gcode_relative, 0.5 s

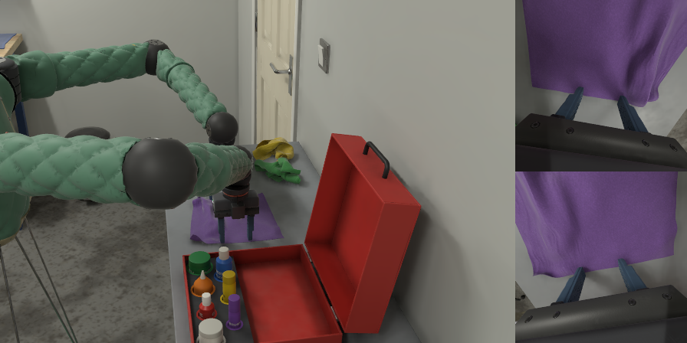R 693 -124 17, 0 0 -100, 100 2 0, 60. L 689 105 17, 0 0 -100, -100 0 0, 63. Base. Camera 532 -1376 831, 15 88 -45, 99 -17 1

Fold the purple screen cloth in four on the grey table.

T1 G91 G1 X-0.3 Y-0.1 Z-5.2
T2 G91 G1 X-0.5 Y0.0 Z-5.6 A0.0 B0.0 C0.5 S61.8
